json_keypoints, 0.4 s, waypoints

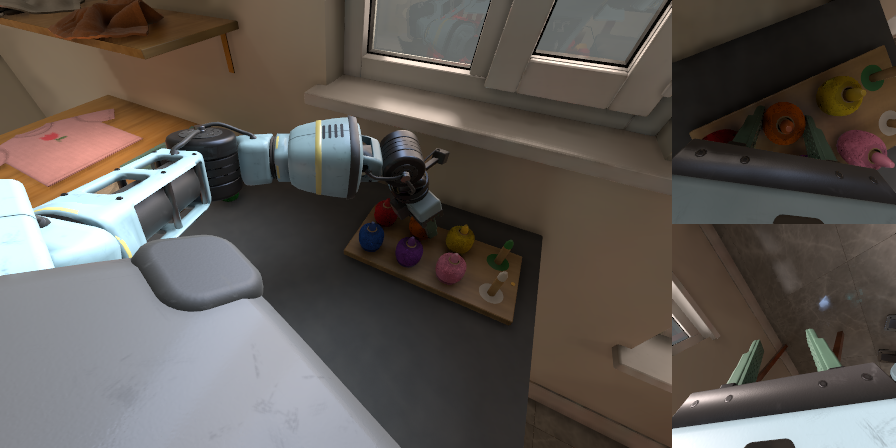R 312 -376 655, 48 0 -87, -87 1 -48, 60. L 642 251 797, 40 -16 -90, -34 -94 1, 52. Base. Head 46 46. Camera 187 58 1263, 49 50 -72, 72 -70 0
{"right": {"points": [253.8, -376.9, 759.9, 347.1, -376.8, 674.4, 276.7, -375.9, 635.5]}, "left": {"points": [594.0, 270.6, 905.2, 629.8, 217.6, 797.5, 654.5, 285.3, 796.4]}, "base": [0.0, 0.0, 0.000], "head": [0.799, 0.799]}

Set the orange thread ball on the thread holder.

{"left": {"points": [593.9, 270.8, 905.1, 627.7, 212.0, 797.6, 656.4, 291.1, 796.3]}, "base": [0.0, 0.1, 0.000]}
